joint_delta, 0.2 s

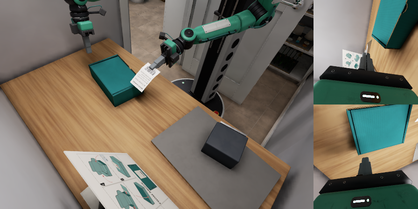R joints 36 6 -23 63 31 -85 15, 697 -126 158, 9 26 -96, -5 96 26, 0. L joints -18 -9 -16 97 98 23 -17, 521 113 155, 96 13 -27, -26 -3 -96, 0. Torso joints 901. Base. Camera 869 575 642, -40 -47 -78, -81 58 6

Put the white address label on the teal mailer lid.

R499500500502499501501500 L559502434440497551515499 B500500500
